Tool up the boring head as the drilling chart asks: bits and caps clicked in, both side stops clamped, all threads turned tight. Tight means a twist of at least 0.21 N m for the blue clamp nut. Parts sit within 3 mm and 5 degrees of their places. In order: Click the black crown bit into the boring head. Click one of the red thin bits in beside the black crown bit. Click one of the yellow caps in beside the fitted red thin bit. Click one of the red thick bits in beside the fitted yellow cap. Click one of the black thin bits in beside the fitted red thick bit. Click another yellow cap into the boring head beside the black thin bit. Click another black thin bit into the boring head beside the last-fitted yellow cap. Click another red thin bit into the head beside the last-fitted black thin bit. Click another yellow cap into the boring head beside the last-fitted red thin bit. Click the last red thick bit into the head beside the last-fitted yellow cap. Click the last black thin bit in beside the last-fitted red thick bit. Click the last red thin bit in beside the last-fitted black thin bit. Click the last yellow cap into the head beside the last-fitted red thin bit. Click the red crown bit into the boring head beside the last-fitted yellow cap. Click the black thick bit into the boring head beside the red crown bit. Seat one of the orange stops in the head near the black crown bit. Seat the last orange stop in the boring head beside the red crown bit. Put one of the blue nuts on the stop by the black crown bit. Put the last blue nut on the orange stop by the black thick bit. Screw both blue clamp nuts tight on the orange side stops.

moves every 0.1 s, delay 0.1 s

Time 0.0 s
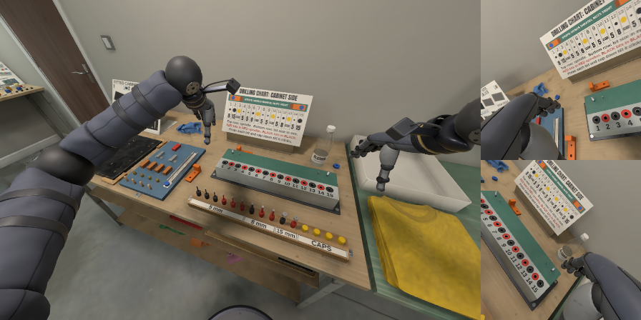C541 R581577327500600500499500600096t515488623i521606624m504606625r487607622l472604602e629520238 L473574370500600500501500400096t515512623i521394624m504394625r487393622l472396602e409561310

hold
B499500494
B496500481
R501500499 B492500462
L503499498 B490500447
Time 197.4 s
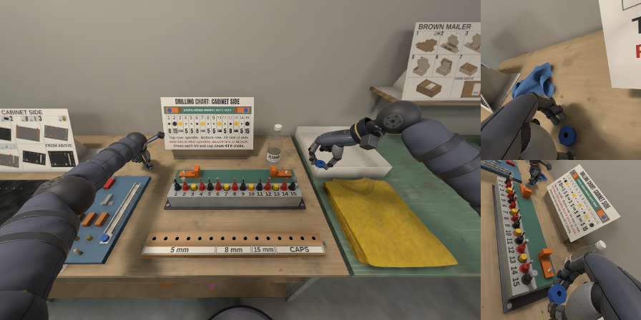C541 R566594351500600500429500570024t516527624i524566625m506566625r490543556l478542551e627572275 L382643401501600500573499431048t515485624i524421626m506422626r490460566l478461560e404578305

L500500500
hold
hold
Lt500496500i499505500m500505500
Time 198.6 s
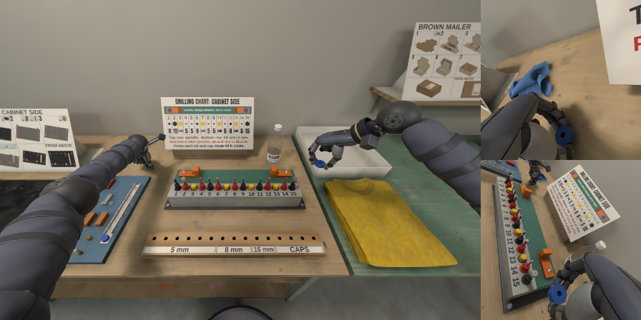C541 R566594351500600500429500570024t516527624i524566625m506566625r490543556l478542551e627572275 L382644401500600500572500431026t515477625i524436626m506436626r490460566l478461560e404578305

Lt500494499i500504499m500502499
Lt501487497i499506498m500504497r500500498l501499498
Lt502480495i499508497m500506496r500500497
R499501501 L501497499i498509497m500507497l501499497
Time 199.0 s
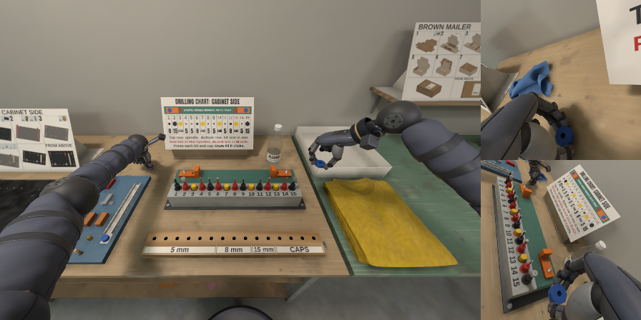C541 R566594351500600500429500570024t516527624i524566625m506566625r490543556l478542551e627572275 L382644401500600500572500431024t515476624i524437626m506437625r490460565l479461559e404578305

R492507508500498500500 L506485497500496500500t502481495i498510497m500508497r500500497
R483515517500497500500 L512473493500490500500r500500497l501500498e487485497
R475523526500496500500 L527470485500479500500l500500498
R470529532500495500500 L541474478500469500500r500500497l500500498
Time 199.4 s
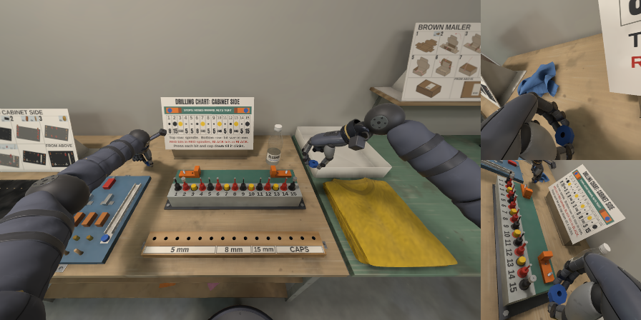C541 R559599358500600500426500567024t516527624i524566625m506566625r490543556l478542551e622576282 L388635398500600500582500443023t515475624i524436626m506437625r490460561l479460555e400574304

R469532533501494500500 L548477475500463500500
R471531531501494500500 L549477474499462500500r500499497l500499498
R481529521 L550476473499462500500
R491525509501499499500 L549477473499463499500e531492516
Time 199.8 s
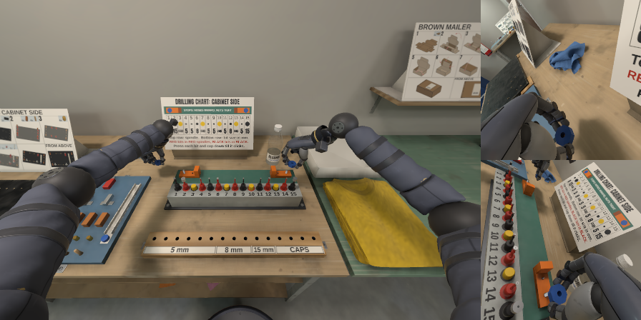C541 R548611369500600499421500562024t516527624i524566625m506566625r490543556l478542551e612581291 L405627388500600501599500487023t515475624i524437626m506437625r490459558l478460553e405572306

R498515502 L543480476499468499500r500499498l500499498
R500505500 L536482480498473500500e527490512
L533485482498475500500e524477511
L535484481499473499500r500498499e522460510
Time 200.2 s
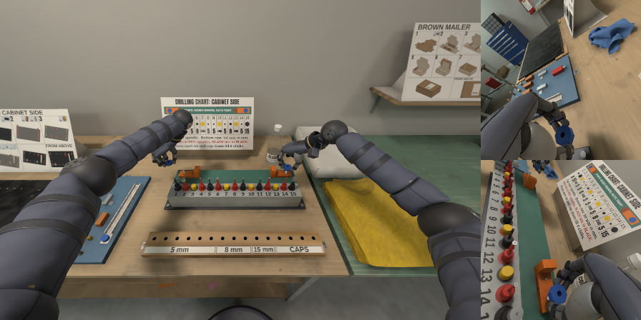C541 R547617370501600500421500561024t516527624i524566625m506566625r490543556l478542551e609584293 L424618378500600501594500535023t515475624i524437626m506437625r490458556l478458551e418566313

Re500500500 L538481479499470499500e526455509
Re500501500 L534487480499473500500e525468506
L525502486499480500500e519490503
L514510492499488499500e511501502
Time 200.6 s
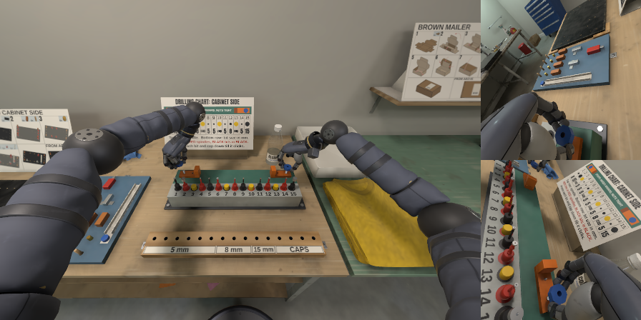C541 R547617370501600500421500562024t516527624i524566625m506566625r490543556l478542551e609584293 L437614371499600500577500564023t515475624i524437626m506437625r490457556l478458551e425554316

L505508497
hold
hold
L501499500
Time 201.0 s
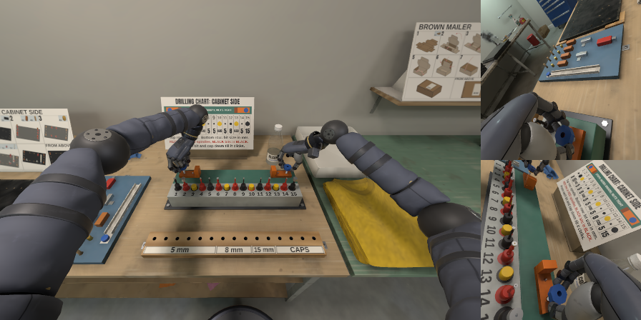C541 R547617370501600500421500562024t516527624i524566625m506566625r490543556l478542551e609584292 L439616370500600500572500570023t515475624i524437626m506437625r490457556l478458551e428555316

hold
hold
R501501500 L500501500
R501501500 L500502500
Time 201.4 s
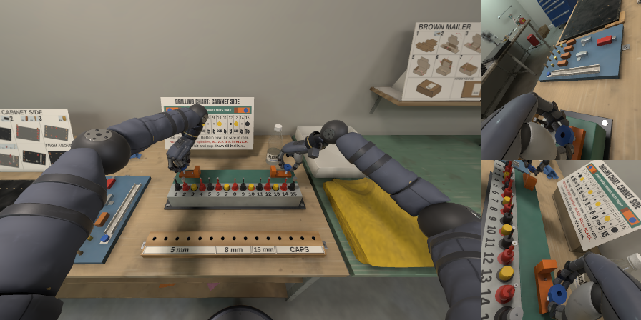C541 R547617370501600500421500562024t516527624i524566625m506566625r490543556l478542551e609584292 L439616370500600500572500570023t515475624i524437626m506437625r490457556l478458551e428555316

R501503500 L500503500e503495500
R500504500 L500504500
R500505500 L500504500
R500505500 L499506499
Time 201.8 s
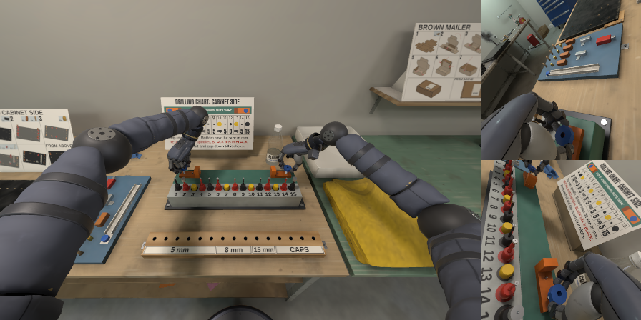C541 R547618371500600500421500562023t516527624i524566625m506566625r490543556l478542551e609585292 L439618370500600500572500569023t515475624i524437626m506437625r490457556l478458551e429554316

L499504500
hold
R500501500
hold
hold
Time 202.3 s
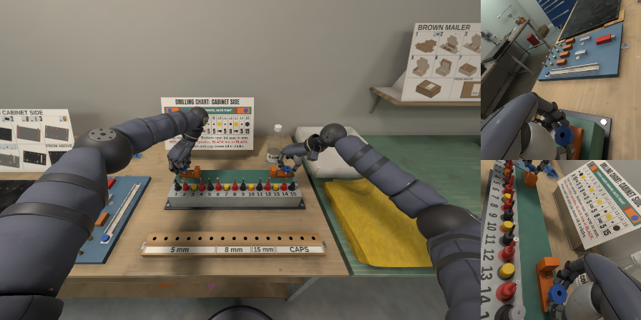C541 R547619371500600500421500562023t515527624i524566625m506566625r490543556l478542551e609586292 L439618370500600500572500569023t515475624i524437626m506437625r490457556l478458551e429554317

L499501500
L499498500
L499496500
L500494500
L500495499
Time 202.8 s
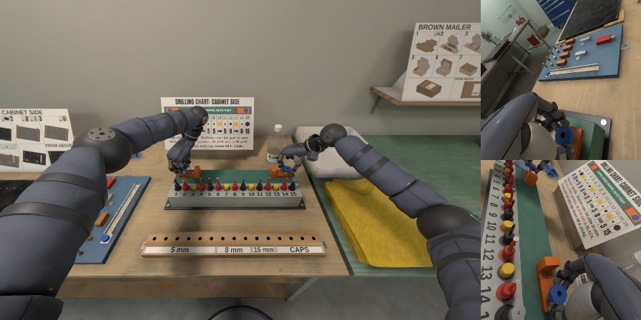C541 R547620371501600500421500562023t515527624i524566625m506566625r490543556l478542551e609585292 L439618370500600500572500570023t515475624i524437626m506437625r490457556l478458551e429554316

hold
Rt502516496i499490497m499491496
hold
hold
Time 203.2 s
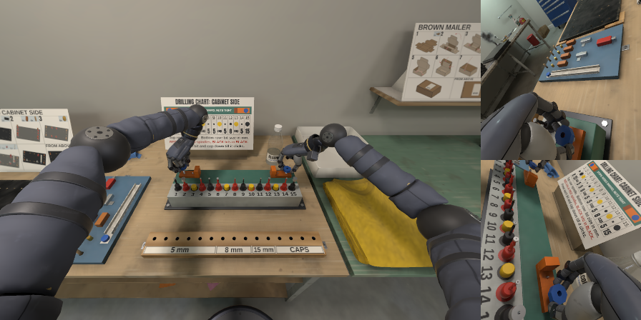C541 R547620371501600500421500562023t515527624i524566625m506566625r490543556l478542551e609586292 L439617370500600500572500570023t515475624i524437626m506437625r490457556l478458551e429553316

L501500499
L501502499
L500503499
L500504499
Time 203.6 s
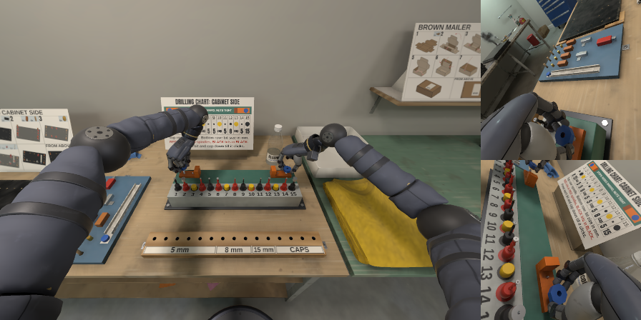C541 R547620371501600500421500562023t516527624i524566625m505565625r490543556l478542551e609586292 L439617370500600500572500569023t515475624i524437626m506437625r490457556l478458551e429553316

L500504499
L500505500
L500503500
hold
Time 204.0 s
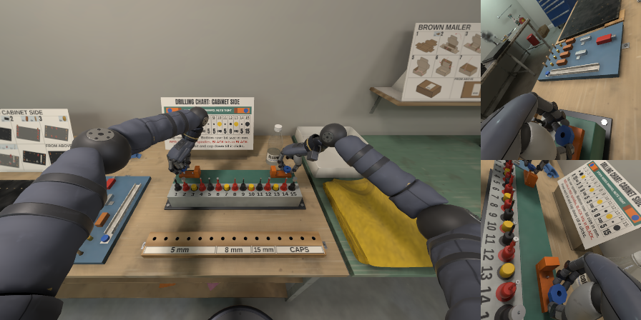C541 R547619371501600500421500562023t516527624i524566625m505565625r490543556l478542551e609585292 L439619370500600500572500570023t515475624i524437626m506437625r490457556l478458551e429554316

hold
R500502499 L500502500
R500505499 L500505501
R500505499 L500505501
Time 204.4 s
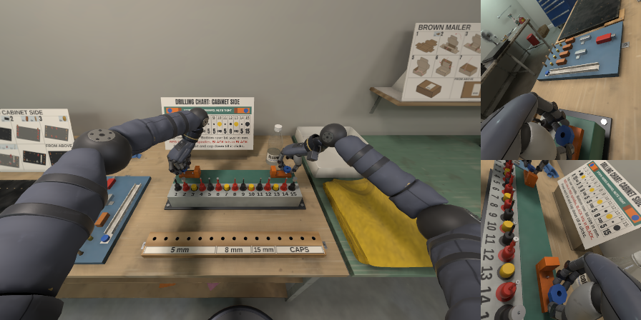C541 R547620371501600500421500562023t516527624i524566625m505565625r490543556l478542551e609586292 L439620370500600500572500570023t515475624i524437626m506437625r490457556l478458551e429555316

R501504499500502500500 L500503500501502500500
R500503499500515500500 L500502500501515500500
R500502499499531500500 L500500501500531500500
R500500499500542500500 L501499501500542500500t504482495i498511496e478479493
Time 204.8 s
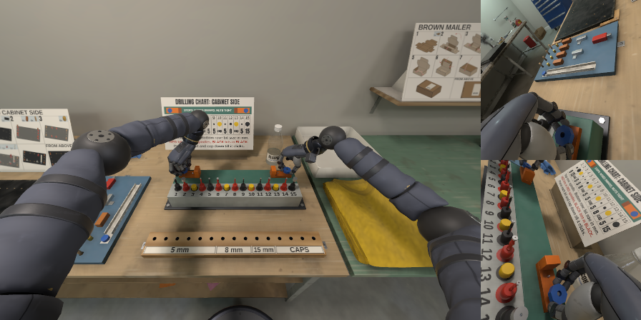C541 R547621370501600500427500568023t516527624i524566625m505565625r490543556l478542551e610586291 L439621370500600500578500563023t514475624i524436626m506436625r490457556l478458551e427555316

R500499499500547500500 L501498501501547500500
R499499499500550500500i497489497m501492497 L501498501500550500500
R499499500501552500500 L501498502500552500500e468481486
R499499500501553500500 L501498501500553500500
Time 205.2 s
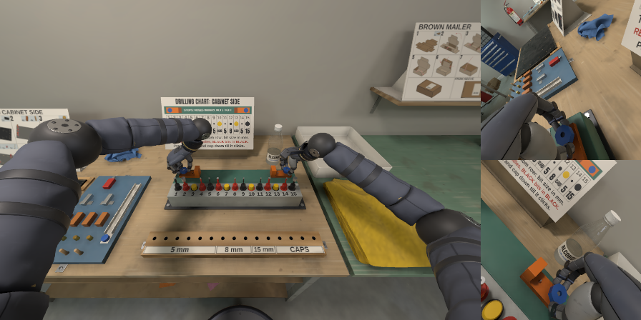C541 R547621371500600499484501599023t515528624i524566625m505565625r490543556l478542551e608588291 L439621370500600500600500502023t516474624i524436626m506436625r490457556l478458551e416547312

R499499500500553500500 L502498501501553499500
R499499501500553499500 L502498501501552499500t501483496e461489477
R499499500500551499500 L502498500500551499500
R498499500500543499500e465494521 L502498500500543500500
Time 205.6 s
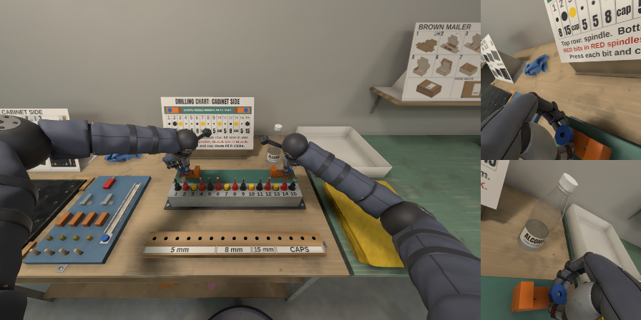C541 R547621371500600500557500582023t514527625i523566625m506565625r490543556l478542551e594593300 L439621370500600500573500432023t517475624i524437625m506436625r490457556l478458551e401541304

R498499500500534500500e484469522 L502498500501533500500
R499499500500529500500e494452522 L503498499501528500500
R500499500500529500500t506516496e490451521 L502498499500528499500e479509485
R500499500500534500500e481455519 L501499499500533499500
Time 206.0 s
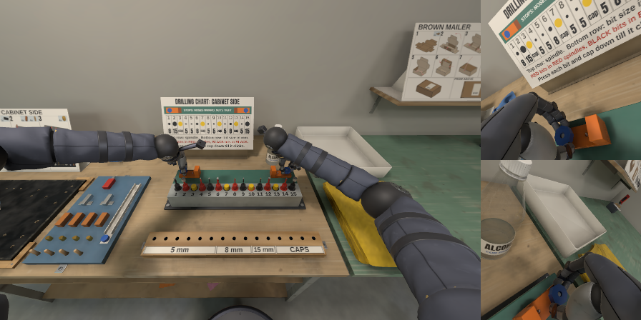C541 R547621371500600500591500541023t513527624i523566625m506566625r490543556l478542551e585583309 L440621370499600500527500404022t516474624i524438625m506436626r490457556l478458551e391541297

R500499500500539500500e473457518 L500499499500538499500
R500499501500539500500e470467514 L500499499500538500500
R500498501500535500500e471478510 L501499499499534500500t499483495
R500499501500531500500e475484507 L500499499499530500500e494508496
